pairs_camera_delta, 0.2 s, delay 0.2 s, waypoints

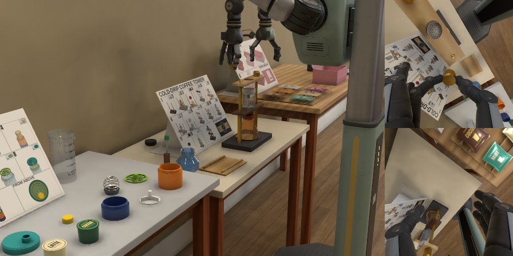R 343 -335 2509, 1 96 28, 99 -5 14, 100, tips 0 -59 145, 23 58 147, 0 58 147, -23 57 147. L 166 -261 2156, 0 97 26, 31 25 -92, 21, tips 0 21 144, 23 -82 144, 0 -18 145, -23 -78 145. Base. Camera 732, -1 -96 -29

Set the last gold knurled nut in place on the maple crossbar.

R: position x=-5 y=+1 z=+0 rotation rx=+0.0 ry=+0.2 rz=-0.8 grip=+1 index index_x=+0 index_y=-1 index_z=+0 middle middle_x=+0 middle_y=+0 middle_z=+0 ring ring_x=+0 ring_y=+0 ring_z=+0 | L: position x=-5 y=+1 z=+1 rotation rx=+0.2 ry=+0.2 rz=-0.2 grip=-14 thumb thumb_x=+0 thumb_y=-21 thumb_z=-9 index index_x=+0 index_y=+0 index_z=+0 middle middle_x=+0 middle_y=+32 middle_z=-17 ring ring_x=+0 ring_y=+0 ring_z=+0 | base forward=-17 left=-9 turn_left=+0.0
